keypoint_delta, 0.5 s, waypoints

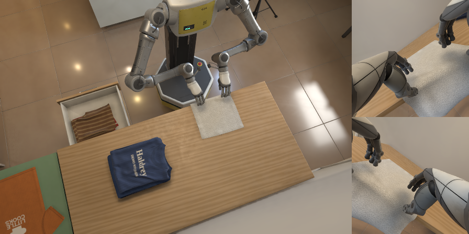R 164 1605 688, 19 95 -27, 40 -32 -86, 50, tips 13 18 134, 25 84 135, 6 84 135, -12 85 131. L 317 1607 744, 2 95 -32, -24 32 92, 50, tips 13 -18 134, 25 -84 136, 7 -85 135, -12 -84 131. Base. Camera 2459, 0 94 33, 100 0 0

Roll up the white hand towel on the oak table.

R485534541524488431521444444t500498500i500501500m500502500r500500500 L486534540526487432521443444t500501500i500499500m500500500r500499500 B500500500
